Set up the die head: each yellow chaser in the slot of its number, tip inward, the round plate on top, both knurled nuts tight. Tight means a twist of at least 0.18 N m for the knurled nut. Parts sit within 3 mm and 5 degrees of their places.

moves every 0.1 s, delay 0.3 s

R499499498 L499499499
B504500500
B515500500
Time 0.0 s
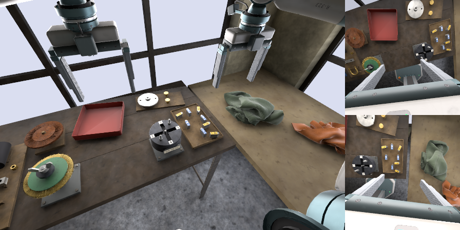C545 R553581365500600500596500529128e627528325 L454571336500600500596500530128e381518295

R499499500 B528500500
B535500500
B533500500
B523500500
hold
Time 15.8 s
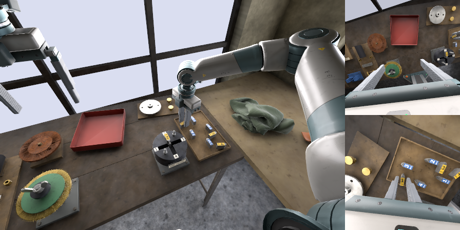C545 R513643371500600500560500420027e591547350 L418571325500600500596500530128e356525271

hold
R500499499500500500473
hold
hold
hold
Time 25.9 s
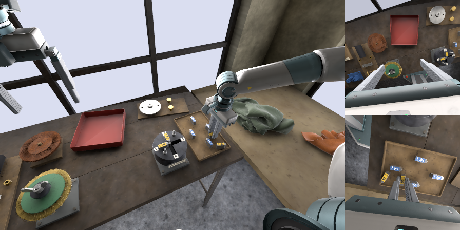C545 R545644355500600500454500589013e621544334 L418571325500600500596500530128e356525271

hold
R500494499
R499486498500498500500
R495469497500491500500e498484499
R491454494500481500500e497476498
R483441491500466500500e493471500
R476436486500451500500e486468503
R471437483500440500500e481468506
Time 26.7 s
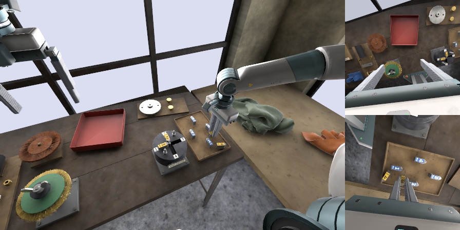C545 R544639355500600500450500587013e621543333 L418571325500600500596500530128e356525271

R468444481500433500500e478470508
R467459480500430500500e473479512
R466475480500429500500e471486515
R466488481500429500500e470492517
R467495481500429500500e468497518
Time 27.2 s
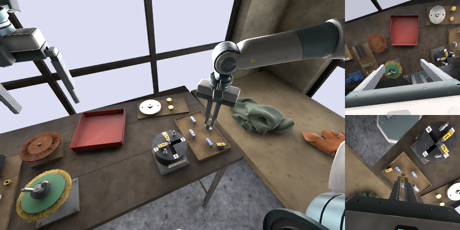C545 R535617350500600500407500536013e617531334 L418572325500600500595500530128e356525271

R466498481500428500500e467500519
R466498480500428500500e467499518
R466499480500428500500e465501518
R466499480500428500500e465502517
R466499481499428500500e464504517
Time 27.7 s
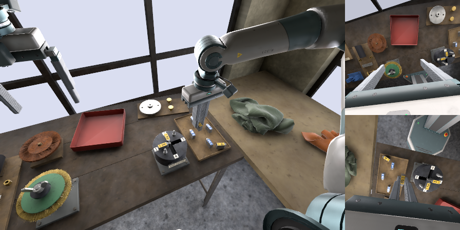C545 R522613343501600500416501445013e606527340 L418571325500600500596500530128e356525271

R467499481499430500500e464503515
R470499482499436501500e467502512
R474499484500444501500
R481501488500459501500
R489503492500474500500
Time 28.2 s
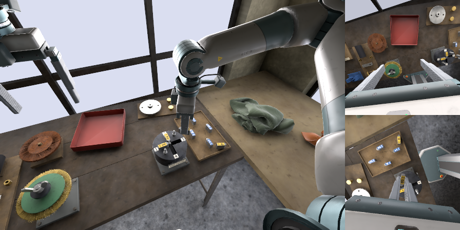C545 R509613336501600500495500400013e592527347 L418571325500600500596500530128e356525271

R495508496500487500500
R498512498
R499513499
R500510499
hold
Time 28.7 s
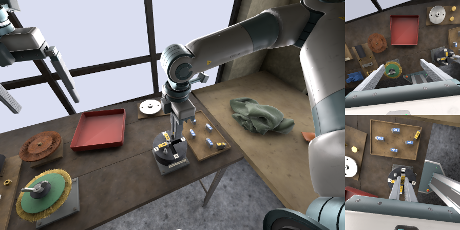C545 R503614332500600500540500408013e584529350 L418571325500600500596500530128e356525271

R501502499
hold
hold
hold
hold
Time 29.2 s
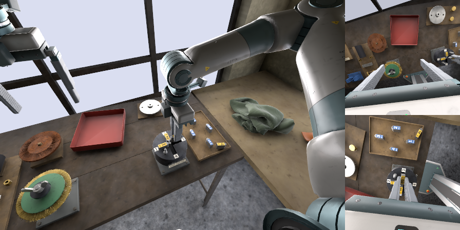C545 R503617332500600500540500409013e584531350 L418571325500600500596500530128e356525271

R500499499
R500500499
R501502499500499500500
R501505499
R501506499
R501507499
R500506499
R500506499
R500506499
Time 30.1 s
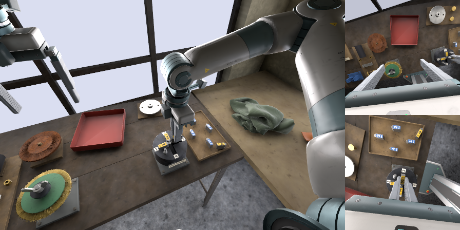C545 R503619333500600500541500409013e584532351 L418571325500600500595500530128e356525271

R501507499
R501507499
R501507499
R500506499
R500505499
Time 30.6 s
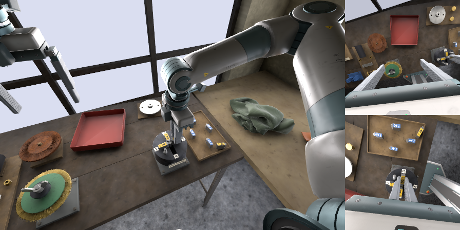C545 R503622333500600500541500409013e583534351 L418571325500600500596500530128e356525271

hold
hold
hold
R501501499500500500510
R501501499500500500507
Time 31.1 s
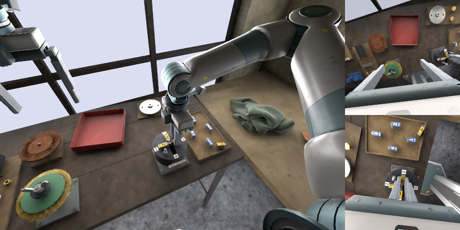C545 R503624332500600500541500409013e583535352 L418571325500600500596500530128e356525271

hold
hold
R501497499
R501492499
R503480500500501500500e505486496
R507465501500502500500e512477492
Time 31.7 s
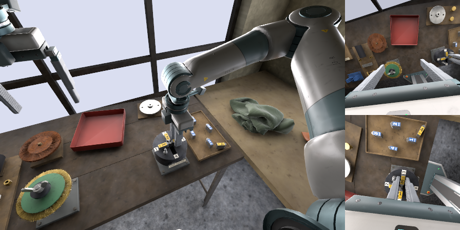C545 R503624333500600500541500409020e583536352 L418571325500600500595500530128e356525271

R519459502500504500500
R534463505500507500500
R551476508500511500500
R563488511500513500500e569504471
R571502512500515500507e573514466
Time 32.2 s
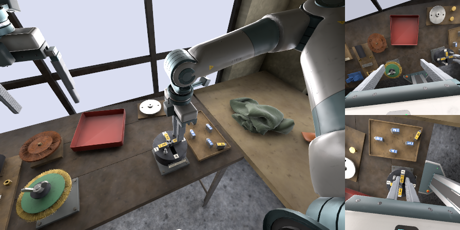C545 R508614333500600500538500407020e590529348 L418571325500600500596500530128e356525271

R575514513500516500500e574521461
R574526512500516500500
R571536512500515499500
R563543510500513499500
R550547507500510499500
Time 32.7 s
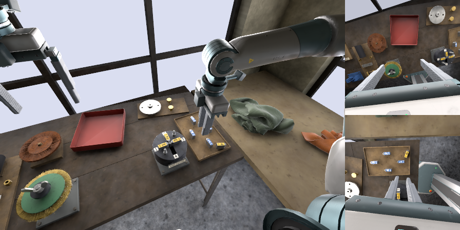C545 R533614338499600500520500402027e617534335 L418572325500600500596500530128e356525271

R533546504500507499500
R519542502e508519494
R508533500
R503522500
R500512499
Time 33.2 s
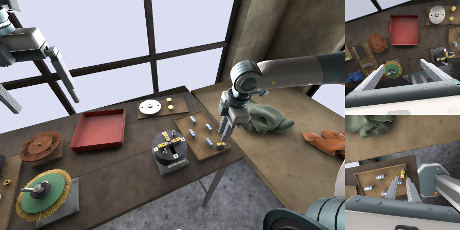C545 R551631342500600499506499400027e632546324 L418571325500600500595500530128e355525271

hold
hold
hold
hold
R500502498
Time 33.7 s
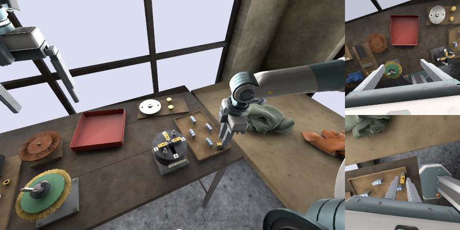C545 R552637342500600499506499400027e632548325 L418571325500600500595500530128e356525271

R500505498
R500511497
R500515498
R500515498
R500513499
R500508499
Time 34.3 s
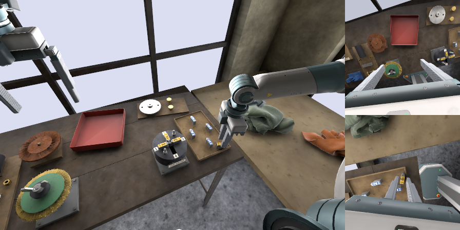C545 R552639341500600499506499400027e632548325 L418571325500600500596500530128e356525271

R500505499
hold
hold
hold
R500499499501500500473
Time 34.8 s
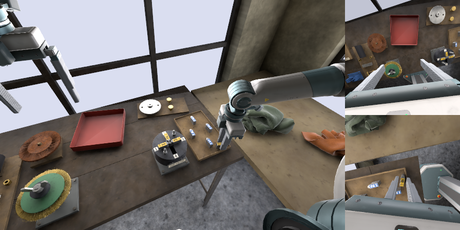C545 R552644341500600499506499400027e631550326 L418571325500600500596500530128e356525271

hold
hold
hold
hold
hold
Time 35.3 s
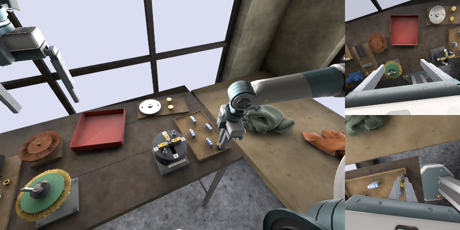C545 R552644341500600500506500400013e631551326 L418571325500600500596500530128e356525271

R499493499
R498485498500498500500
R491469496500491500500e494485504
R482454494500482500500e488476509
R467441489500466500500e477467518
R454436485500452500500e462463527
R443438480500440500500e450458533
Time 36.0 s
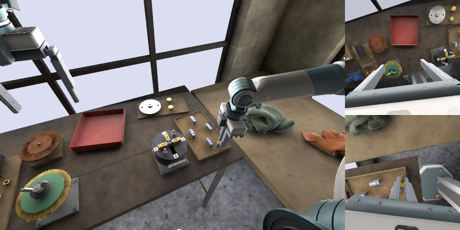C545 R551639341500600500510500401013e631549325 L418571325500600500596500530128e356525271

R437444478500434500500
R435459477500431500500
R434474477499429500500
R433488476499429500500e425486536
R434495477499430500500e423491532
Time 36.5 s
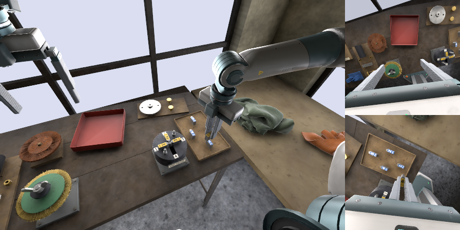C545 R532617335500600501570500429013e618536335 L418572325500600500596500530128e356525271

R439498479500436501500e429495526
R448499482500445501500e440500520
R463501486500460501500e456502513
R477503491500474501500
R489508495
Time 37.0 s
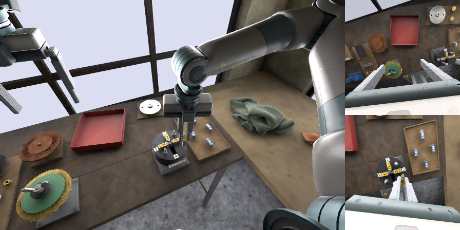C545 R508613327501600500599499512013e591529348 L418572325500600500595500530128e356525271

R496512497
R499513498
R500510498500499500500
R500506499
hold
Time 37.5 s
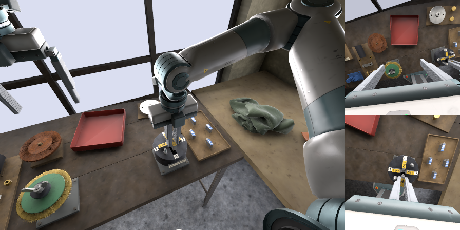C545 R500615325500600500592500540013e579530351 L418572325500600500596500530128e356525271

hold
R501499499
hold
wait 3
R501501499
R501504500
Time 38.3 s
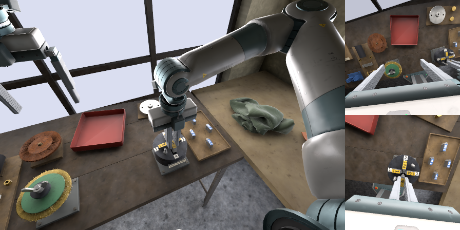C545 R500618324500600500591500541013e578533352 L418572325500600500595500530128e356525271

R501506500
R501507500
R501507499
R500506499
R500506499
R500506499
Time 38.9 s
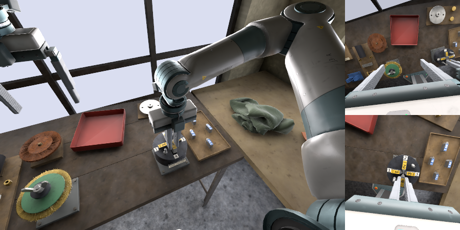C545 R500620325500600500591500541013e578534352 L418572325500600500596500530128e356525271

R501507499
R501507499
R501507499
R501506499
hold
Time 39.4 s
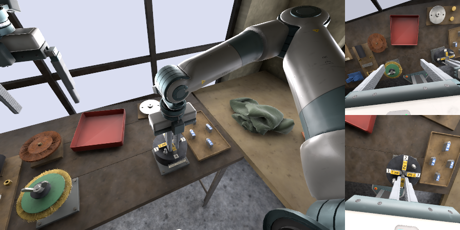C545 R500622325500600500591500541013e578536353 L418572325500600500596500530128e356525271

R500502499
hold
hold
R500500499500500500510
R500500499500500500507
hold
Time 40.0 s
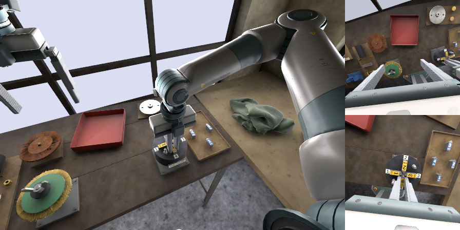C545 R500625325500600500591500541013e577538353 L418572325500600500596500530128e356525271

hold
R501499499
R501494499
R500485500500501500500
R498468506500503500500e504478495
R495454514500508500500e505469492
R489452530500516500500e502469492
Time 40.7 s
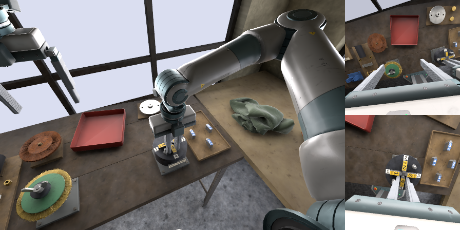C545 R500624324500600500591500541020e578537353 L418572325500600500596500530128e356525271

R482458545500524500524
R477472559500532500500
R473484569500536500500
R471493573500539500500e477501505
R471498575501540500500e471504506
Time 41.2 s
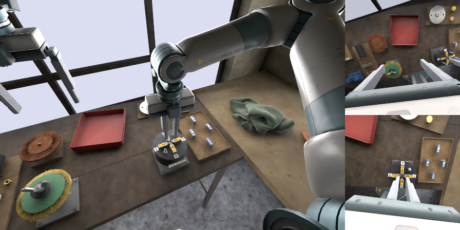C545 R497610332500600500596500528035e578528351 L418571325500600500595500530128e356525272

R471500576501540500500e467504506
R471503576502540500500e462507506
R471511576502540500500e457514507
R471521576502540500500e452520507
R472534575502540500500
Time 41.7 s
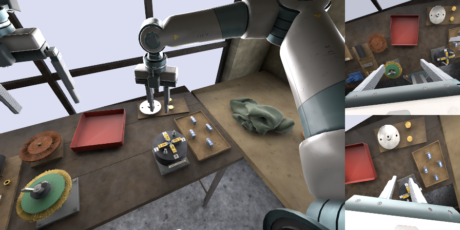C545 R485607362501600499596499473044e567528353 L418572325500600500596500530128e356525271

R473543573502538500500
R477549561502533500500
R483552548502525501500
R490550530502516501500
R495544516502509501500
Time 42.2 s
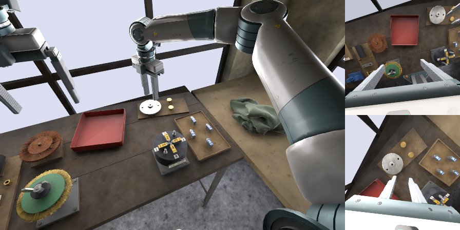C545 R475615388501600499574499432044e552535355 L418572325500600500596500530128e356525271

R498533506
R500521502
R501511500
R501505499
hold
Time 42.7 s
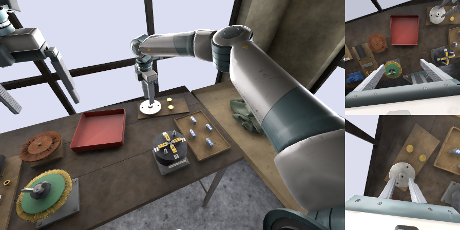C545 R470632400500600499556499417044e541548355 L418572324500600500596500530128e356525271

hold
hold
hold
hold
hold
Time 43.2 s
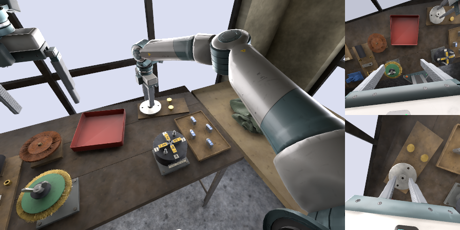C545 R470636401500600500556500417044e541550355 L418572324500600500595500530128e356525271

hold
R502499499
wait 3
R502501500
R502504500
R502511500
R502516499
R502516499
R501512499
R501507499
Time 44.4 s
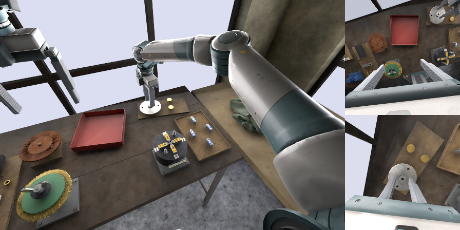C545 R471637401500600500556500417044e541550356 L418572324500600500596500530128e356525271

R501504499
hold
hold
R501499499500500500460
R501499499500500500460
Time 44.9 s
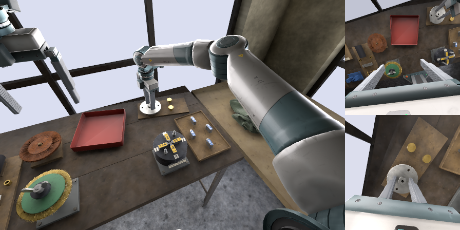C545 R471642401500600500556500417044e541554355 L418572324500600500596500530128e356525271

R501499499500500500470
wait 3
R502493496500498500500
R504485490500496500500
R509468477500491500500
R515450462500485500500e532463501
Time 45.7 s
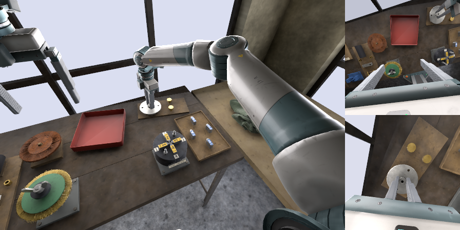C545 R471642401500600500556500417026e541554356 L418572324500600500596500530128e356525271

R521436446500479500500e542453499
R526431434500475500500e548451496
R528434428499472500500e549455493
R530442425499470500500e546460491
R530459424499469499500e541471491
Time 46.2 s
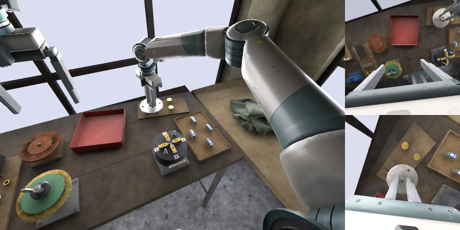C545 R475628389500600501569501427026e550544356 L418571324500600500596500530128e356525271

R530475423499469499500e537481492
R530488423499469499500e532489493
R530494423499469500500e528491493
R530496425499470500500
R528497428499472500500
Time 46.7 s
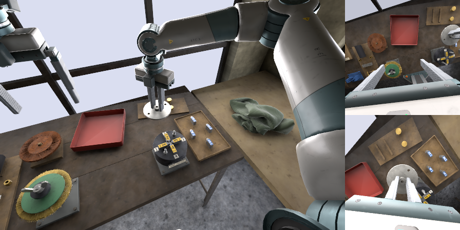C545 R486611362500600501591500459026e568529353 L418572324500600500595500530128e356525271

R524498439499476500500
R518499453499482500500
R511502470499488500500
R506505484
R503507492
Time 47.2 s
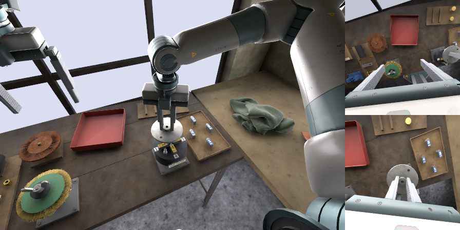C545 R496611336500600501600500495026e577526351 L418571325500600500596500530128e356525271

R501506497
hold
hold
hold
hold
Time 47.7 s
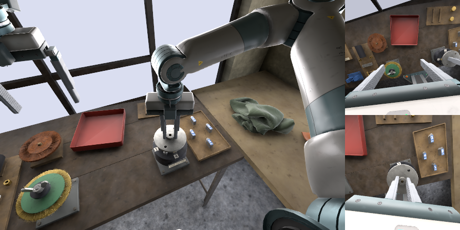C545 R498613330500600500600500502026e578528351 L418571325500600500596500530128e356525271

R501499499
R501501500
R501503500500499500500
R501505500e498503501
R500506500e497502501
R500506499
R500506499
